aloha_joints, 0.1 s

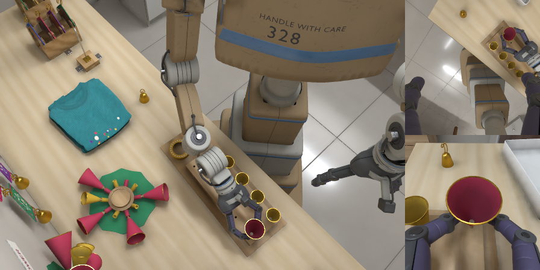R joints 3 6 -22 76 -23 -21 91, 433 -63 71, 60 55 -58, 68 -73 0, 22, tips 0 -20 146, 0 19 146. L joints 124 2 -110 83 -76 36 -101, 400 92 426, 0 0 -100, 0 -100 0, 126, tips 0 75 146, 0 -74 147. Torso joints 633. Base. Camera 658 -201 1130, -43 -2 -90, -9 100 2
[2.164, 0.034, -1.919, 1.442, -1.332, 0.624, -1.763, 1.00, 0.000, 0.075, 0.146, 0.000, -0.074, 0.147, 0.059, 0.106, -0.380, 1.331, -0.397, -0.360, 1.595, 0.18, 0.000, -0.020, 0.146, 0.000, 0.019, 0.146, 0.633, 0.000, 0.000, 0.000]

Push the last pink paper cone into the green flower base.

[2.164, 0.034, -1.919, 1.442, -1.332, 0.624, -1.763, 1.00, 0.000, 0.075, 0.146, 0.000, -0.074, 0.147, 0.046, 0.114, -0.370, 1.404, -0.415, -0.413, 1.621, 0.05, 0.000, -0.015, 0.144, 0.000, 0.012, 0.144, 0.633, 0.000, 0.000, 0.000]
